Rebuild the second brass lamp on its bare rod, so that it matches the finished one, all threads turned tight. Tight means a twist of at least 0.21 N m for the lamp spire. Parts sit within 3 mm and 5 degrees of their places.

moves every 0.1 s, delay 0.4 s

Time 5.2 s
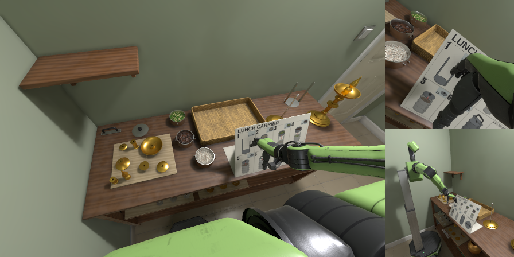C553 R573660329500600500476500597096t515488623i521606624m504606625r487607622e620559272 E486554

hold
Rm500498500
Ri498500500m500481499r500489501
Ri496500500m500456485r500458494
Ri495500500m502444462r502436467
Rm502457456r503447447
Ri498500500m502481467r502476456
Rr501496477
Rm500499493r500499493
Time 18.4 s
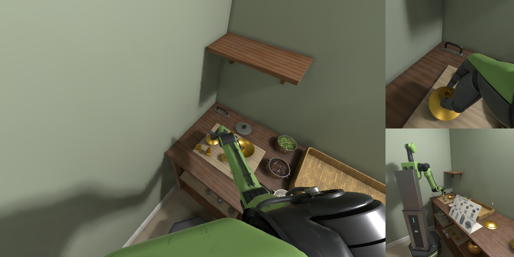C553 R530688376462590522550500587014t516526625i515565625m506545563r490543556e551633272 E486554

R505451494500505500500
R505451493500505500500
R504451493500505500500
R505452492500506500500
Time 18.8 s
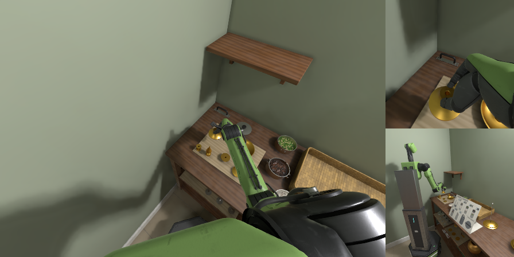C553 R532670375464590524555500584014t516526625i515565625m506545563r490543556e555633270 E486554

R505451491500506500500
R505452490500506500500
R506452491500507500500
R506453490500507500500
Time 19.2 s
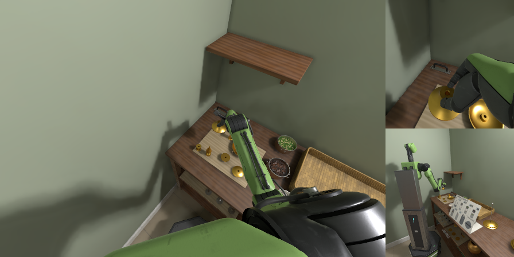C553 R535649372466590527561500579014t516526625i515565625m506545563r490543556e560631273 E486554

R506455490500506500500
R505461490500506500500
R504469492500505500500
R503476494500503500500
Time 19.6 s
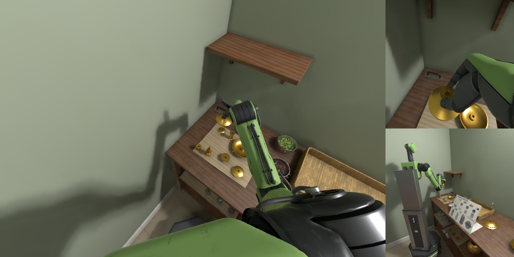C553 R538630369469590530569500572014t516526625i515565625m506545563r490543556e562627280 E486554

R501485496499502500500
R500492498
hold
Rt503532488
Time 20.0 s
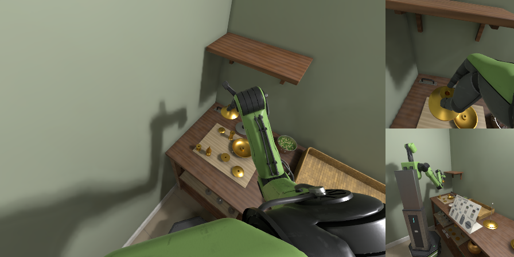C553 R540615365471590533575500567014t515526625i515565625m506545563r490543556e563624287 E486554

hold
B499500501
B495500505
B488500511
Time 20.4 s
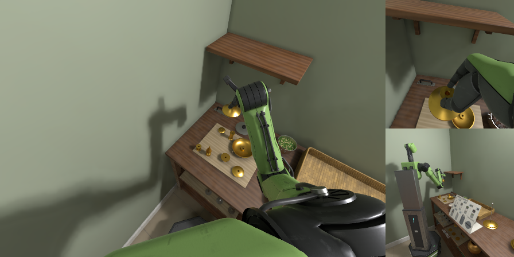C553 R541613364472590532575500566014t515526625i515565625m506545563r490543556e563623288 E486554

B482500517
B476499523
B470499529
R499497498 B465499533
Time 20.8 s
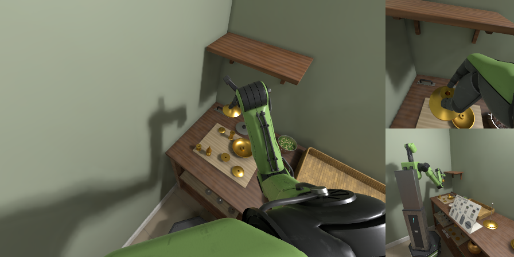C554 R541613364472590532575500566014t514526624i515565625m506545563r490543556e563623288 E486554

B460499537
B454498543
R499497497 B449498548
B445497550
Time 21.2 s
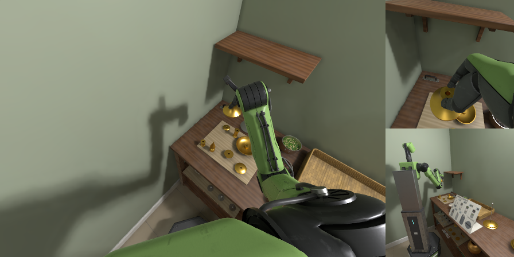C553 R541613365472590532575500566014t514526624i515565625m506545563r490543556e563623287 E486554

B441497554
B438497557
B435496561
B432496564
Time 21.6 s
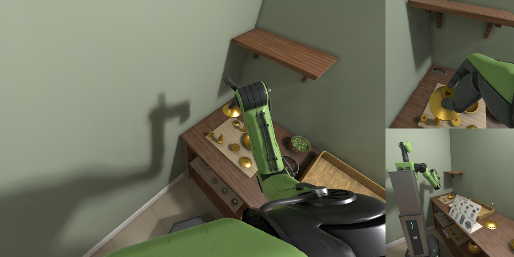C553 R541613365471590532575500566014t514526624i515565625m506545563r490543556e562623286 E486554

B430496565
B429495566
B427495568
B425495568
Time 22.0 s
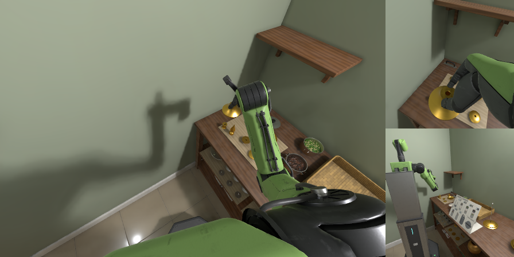C553 R541613365471590532575500566014t514526624i515565625m506545563r490543556e562623286 E486554

B426495567
B427495568
B428495566
B429495565
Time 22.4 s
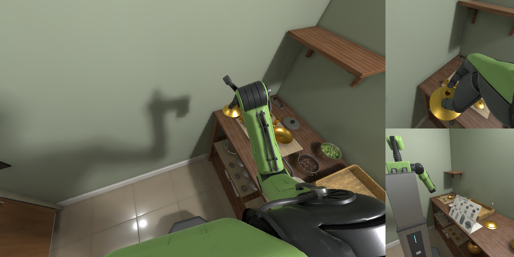C553 R541613365471590532575500566014t514526624i515565625m506545563r490543556e563623286 E486554

Rt506532488 B431495563
B433496561
B436496558
B439496557
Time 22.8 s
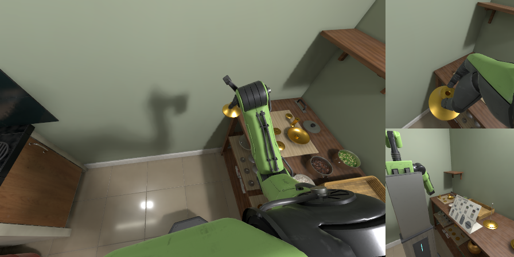C553 R541613365471590533575500566014t514526624i515565625m506545563r490543556e562623286 E486554

B443496553
B448497547
B452497542
B457498538
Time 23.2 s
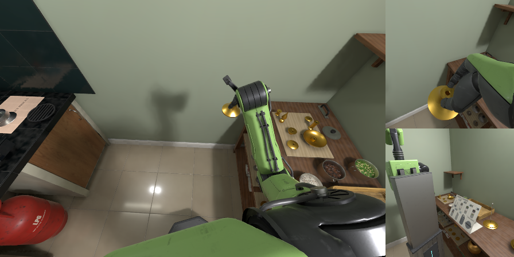C553 R541613365471590533575500566014t515526625i515565625m506545563r490543556e562623287 E486554

B462498533
B467498528
B473499522
B479499515
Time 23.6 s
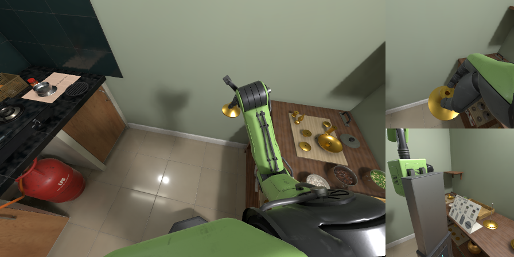C553 R541613365471590533575500566014t515526625i515565625m506545563r490543556e563623289 E486554

R501498500 B485499511
B491499507
hold
B499499498
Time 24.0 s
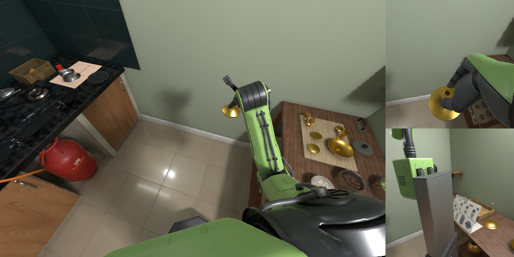C553 R541613365471590533575500566014t515526625i515565625m506545563r490543556e563623288 E486554

B500499492
B500499484
B500499476
B500499469
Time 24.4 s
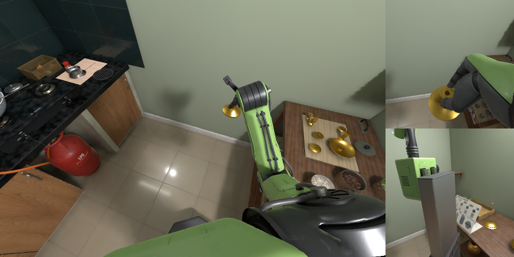C553 R541613365472590533575500566014t515526625i515565625m506545563r490543556e563623288 E486554

B500499462
B500499456
B500499450
R500497498 B500499444
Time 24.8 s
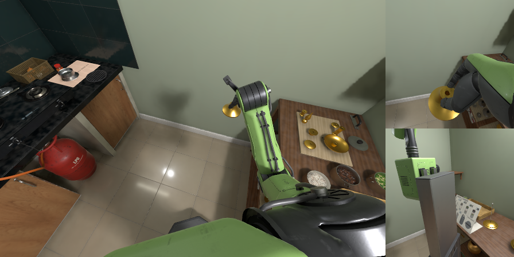C553 R541613365472590533575500566014t515526625i515565625m506545563r490543556e564623287 E486554

B500499439
B499499434
B499499430
R500498498501500500500 B499499426
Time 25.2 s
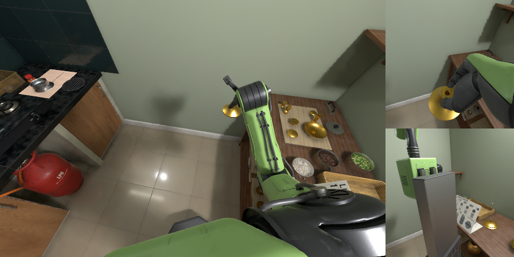C553 R541613365472590533575500566014t515526625i515565625m506545563r490543556e565623287 E486554

B499499423
R500497498 B499499419
B499499417
B499499416
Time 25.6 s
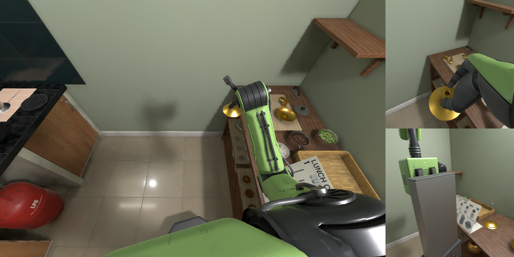C553 R541613364472590533575500566014t515526625i515565625m506545563r490543556e565623286 E486554

B499499416
B499499415
B499499416
B499499416
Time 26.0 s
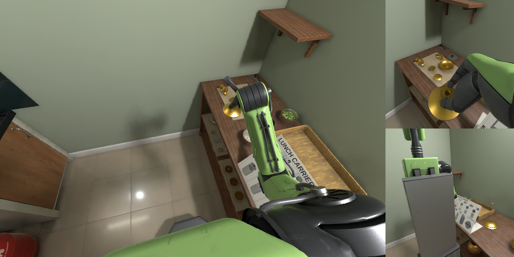C553 R541613364472590533576499566014t515526625i515565625m506545563r490543556e566623286 E486554

B499499418
B499499420
B499499423
B499498427
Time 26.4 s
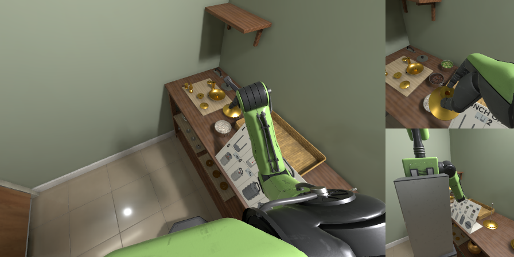C553 R541613364472590533575499566014t515526625i515565625m506545563r490543556e566623286 E486554

B499498430
B499498435
B499498439
B499498444
